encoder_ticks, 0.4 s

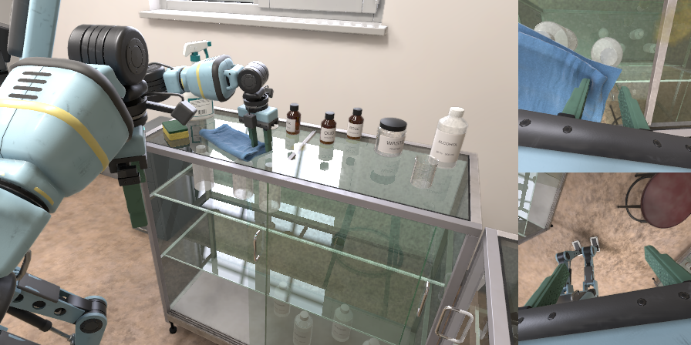R joints 158 65 -87 116 -56 115 -120, 360 -319 1148, 0 1 -100, 0 -100 -1, 110. L joints 128 8 -90 44 90 -92 70, 689 120 985, 12 2 -99, 56 -82 5, 43. Torso joints 372. Camera 406 -809 1453, 25 83 -50, 96 -28 0
3848,2785,1061,3367,1413,3359,679,110,3504,2143,1029,2551,3067,999,2847,43,372

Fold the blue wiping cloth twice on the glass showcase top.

3848,2785,1061,3367,1413,3358,679,110,3520,2128,1060,2502,3082,964,3000,89,372
